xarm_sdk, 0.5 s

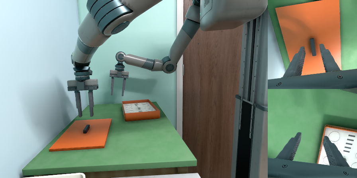R 628 -275 111, 14 6 -99, -94 -31 -15, 64. L 673 98 88, 0 0 -100, -97 -23 0, 42. Base. Camera 310 741 313, 19 -97 -16, -98 -18 -4
right.set_servo_cartesian([628.4, -275.5, 110.6, -171.3, 0.5, -71.7])
right.set_gripper_position(424)
left.set_servo_cartesian([673.2, 97.7, 88.2, -179.8, 0.0, -76.7])
left.set_gripper_position(280)
base.move(0.0, 0.0, 0.0)

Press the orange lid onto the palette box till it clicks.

right.set_servo_cartesian([715.7, -313.0, 126.4, -166.0, 0.1, -71.6])
left.set_servo_cartesian([673.3, 98.0, 88.4, -179.8, 0.0, -76.7])
base.move(0.1, -0.1, 0.0)
